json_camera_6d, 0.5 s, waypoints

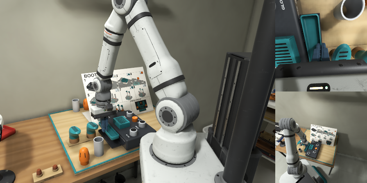R -159 181 935, -1 95 30, -84 16 -52, 2. Base. Camera 574, 3 -94 -35
{"arm": {"position": [-0.159, 0.181, 0.935], "rotation": [0.539, 0.259, -0.801, -0.842, 0.159, -0.515], "gripper": 0.002}, "base": [0.000, 0.000, 0.000]}

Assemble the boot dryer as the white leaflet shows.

{"arm": {"position": [-0.159, 0.200, 0.943], "rotation": [0.539, 0.262, -0.800, -0.842, 0.159, -0.515], "gripper": 0.000}, "base": [0.000, 0.000, 0.000]}
